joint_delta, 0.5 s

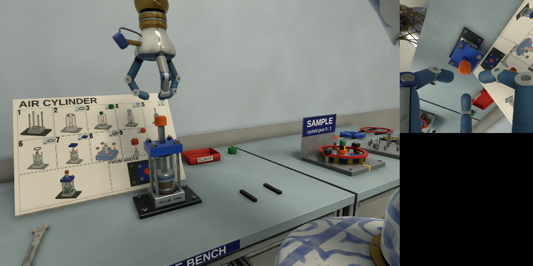R joints -3 24 22 79 -8 79 30, 521 153 1105, 0 0 -100, 100 -9 0, 43, tips 0 -30 133, 25 15 132, -25 14 132. Torso joints 528. Base. Camera 25 334 1126, 85 -49 -20, -51 -86 -4

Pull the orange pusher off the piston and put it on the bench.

R500498498525500476505501t500500500i500500500m499500500 B500500500
